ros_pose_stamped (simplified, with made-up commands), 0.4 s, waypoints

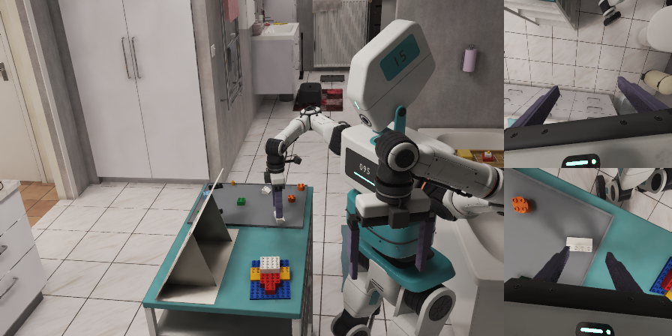R 247 -384 69, 0 1 -100, 36 93 1, 79. L 420 420 400, 0 0 -100, -94 34 0, 128. Base. Camera 971 1015 1016, -37 -82 -44, -90 43 -6
right_pose: {position: {x: 0.2468, y: -0.3837, z: 0.0687}, orientation: {x: -0.182, y: -0.983, z: -0.005, w: 0.000}}
right_gripper: {position: 0.0795}
left_pose: {position: {x: 0.4197, y: 0.4205, z: 0.3997}, orientation: {x: 0.575, y: -0.818, z: -0.001, w: 0.000}}
left_gripper: {position: 0.1280}
base: {forward: 0.0000, left: 0.0000, turn_left: 0.000}

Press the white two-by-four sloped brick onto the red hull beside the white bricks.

right_pose: {position: {x: 0.2316, y: -0.4017, z: 0.0551}, orientation: {x: -0.141, y: -0.990, z: 0.000, w: 0.001}}
left_pose: {position: {x: 0.4201, y: 0.4205, z: 0.3995}, orientation: {x: 0.575, y: -0.818, z: -0.001, w: -0.001}}
